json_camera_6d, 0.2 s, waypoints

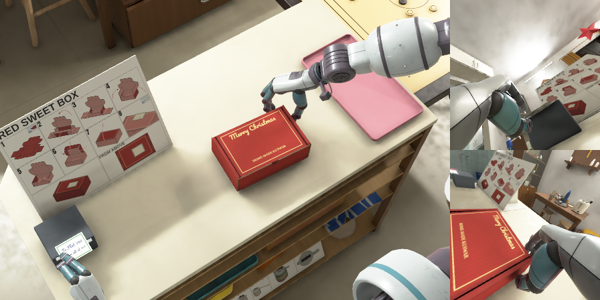R 166 -109 1898, -10 66 74, -92 -35 19, 50, tips 22 23 153, 30 93 154, 6 93 154. L -391 284 1623, -62 -48 62, 18 68 71, 11, tips 21 -35 153, 24 -80 155, 8 -55 93. Base. Camera 1627, 1 -51 -86
{"right": {"position": [0.166, -0.109, 1.898], "rotation": [-0.381, 0.666, -0.642, -0.919, -0.347, 0.185], "gripper": 0.050, "thumb": [0.022, 0.023, 0.153], "index": [0.030, 0.093, 0.154], "middle": [0.006, 0.093, 0.154]}, "left": {"position": [-0.391, 0.284, 1.623], "rotation": [0.764, -0.549, 0.337, 0.181, 0.685, 0.706], "gripper": 0.011, "thumb": [0.021, -0.035, 0.153], "index": [0.024, -0.080, 0.155], "middle": [0.008, -0.055, 0.093]}, "base": [0.000, 0.000, 0.000]}

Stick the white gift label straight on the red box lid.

{"right": {"position": [0.166, -0.109, 1.899], "rotation": [-0.381, 0.666, -0.642, -0.919, -0.347, 0.185], "gripper": 0.050, "thumb": [0.021, 0.024, 0.153], "index": [0.030, 0.093, 0.154], "middle": [0.006, 0.093, 0.154]}, "left": {"position": [-0.391, 0.284, 1.624], "rotation": [0.764, -0.550, 0.338, 0.181, 0.685, 0.706], "gripper": 0.006, "thumb": [0.021, -0.041, 0.153], "index": [0.024, -0.077, 0.155], "middle": [0.009, -0.055, 0.093]}, "base": [0.000, 0.000, 0.000]}
